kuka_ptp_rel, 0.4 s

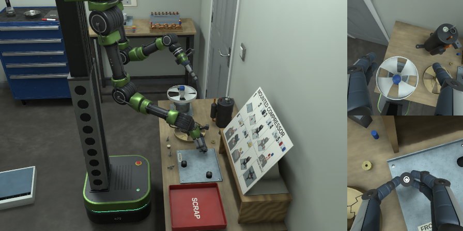R joints 31 3 81 44 -75 52, 542 -394 867, 46 -18 -87, -22 -97 8, 18, tips 0 -16 144, 12 20 146, -12 19 146. L joints -27 0 123 17 -76 117, 519 13 1100, 52 9 -85, 16 -99 0, 120, tips 0 69 146, 12 -68 147, -12 -68 147. Torso joints 771. Base. Camera 271 -1675 2017, 7 81 -59, 100 -8 1

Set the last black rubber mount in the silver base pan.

R: PTP_REL {A1 -0.12, A2 0.37, A3 -2.52, A4 0.44, A5 1.63, A6 -1.49}
R: GRIP(6.6)
R: SET_thumb({thumb_x 0.0, thumb_y -18.6, thumb_z 6.9})
R: SET_index({index_x 0.0, index_y 19.4, index_z 6.4})
R: SET_middle({middle_x 0.0, middle_y 17.2, middle_z 6.1})
